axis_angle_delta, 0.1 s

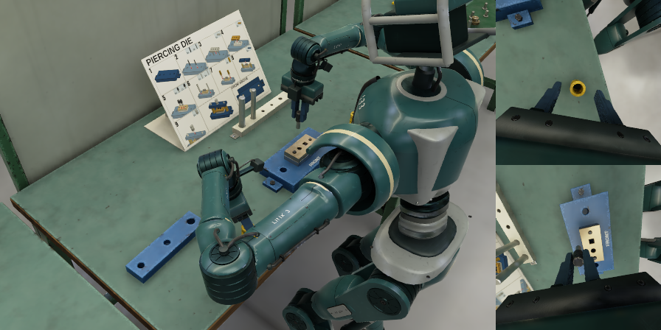R 372 -84 968, 1 0 -100, -100 1 -1, 18. L 261 278 918, -17 -29 -94, -86 51 0, 63. Base. Camera -256 884 1834, 47 -56 -68, -76 -65 0

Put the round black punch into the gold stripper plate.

right position: -2.8 2.5 -0.3; rotation: 0.60 0.79 0.09 0.4; gripper: 1.0
left position: 0.0 0.0 0.0
base: 0.0 0.0 0.0
